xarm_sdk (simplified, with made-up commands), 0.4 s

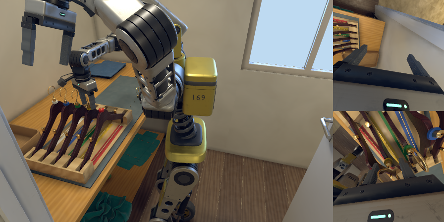R 403 -40 613, 0 -1 -100, 84 -55 0, 55. L 302 305 957, 19 35 -92, 12 92 37, 110. Base. Camera -26 798 1166, 8 -83 -56, -99 -10 0
right.set_servo_cartesian([402.7, -40.5, 612.6, 179.9, 0.3, 56.9])
right.set_gripper_position(423)
left.set_servo_cartesian([301.6, 305.2, 957.3, 157.8, 7.4, 169.4])
left.set_gripper_position(850)
base.move(0.0, 0.0, 0.0)

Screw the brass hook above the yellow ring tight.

right.set_servo_cartesian([402.7, -40.5, 612.2, 180.3, 0.1, 68.3])
right.set_gripper_position(4)
left.set_servo_cartesian([301.6, 305.2, 957.4, 157.8, 7.4, 169.4])
base.move(-0.1, 0.1, 0.0)
